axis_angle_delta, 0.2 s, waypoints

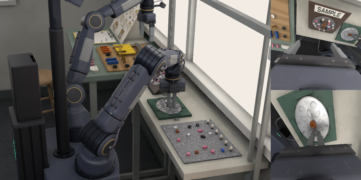R 477 25 33, 0 0 -100, 94 -33 0, 11. L 491 351 259, 0 0 -100, 0 -100 0, 110. Base. Camera -297 -1476 857, 34 85 -41, 93 -37 1

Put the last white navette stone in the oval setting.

right position: 0.0 -0.1 0.0; rotation: -0.12 0.13 0.98 0.5; gripper: 0.0
left position: 0.0 0.0 0.0
base: 0.0 0.0 0.0
